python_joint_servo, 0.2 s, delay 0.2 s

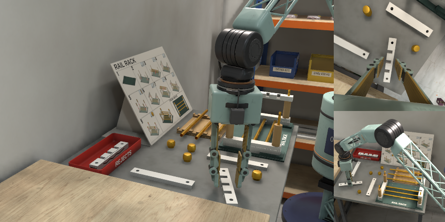R joints 2 49 79 0 52 -44, 948 -24 841, 0 0 -100, -67 74 0, 45. Torso joints 14. Base. Camera 1700 452 1316, -69 -65 -32, -69 72 3
arm.servo_j([0.026, 0.859, 1.375, 0.000, 0.912, -0.766])
arm.gripper.move(0.045)
torso.move(0.014)
base.move(0.000, 0.000, 0.000)

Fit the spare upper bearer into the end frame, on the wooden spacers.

arm.servo_j([0.026, 0.871, 1.381, 0.000, 0.893, -0.765])
arm.gripper.move(0.015)
